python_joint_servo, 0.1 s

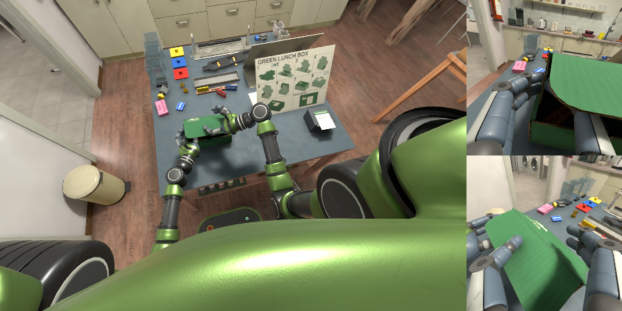R joints 1 1 109 66 -96 25, 559 -36 189, 67 64 -37, 73 -65 19, 69, tips 0 -44 146, 12 43 146, -12 43 147. L joints -15 -16 102 91 -23 3, 566 92 127, 99 4 -11, 4 -100 4, 0, tips 0 7 142, 12 -7 143, -12 -9 145. Torso joints 578. Base. Camera 89 -15 821, 39 -10 -91, -26 -97 0
right.servo_j([0.013, 0.021, 1.895, 1.160, -1.681, 0.429])
right.gripper.move(0.069)
right.move_thumb(0.000, -0.044, 0.146)
right.move_index(0.012, 0.043, 0.146)
right.move_middle(-0.012, 0.043, 0.147)
left.servo_j([-0.254, -0.287, 1.788, 1.588, -0.404, 0.055])
left.gripper.move(0.000)
left.move_thumb(0.000, 0.007, 0.142)
left.move_index(0.012, -0.007, 0.143)
left.move_middle(-0.012, -0.009, 0.145)
torso.move(0.578)
base.move(0.000, 0.000, 0.000)

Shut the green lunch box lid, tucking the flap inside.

right.servo_j([0.008, 0.013, 1.877, 1.157, -1.666, 0.409])
right.gripper.move(0.070)
right.move_thumb(0.000, -0.045, 0.146)
left.servo_j([-0.222, -0.309, 1.814, 1.537, -0.473, 0.083])
left.gripper.move(0.002)
left.move_thumb(0.000, 0.009, 0.142)
left.move_index(0.012, -0.008, 0.143)
left.move_middle(-0.012, -0.011, 0.145)
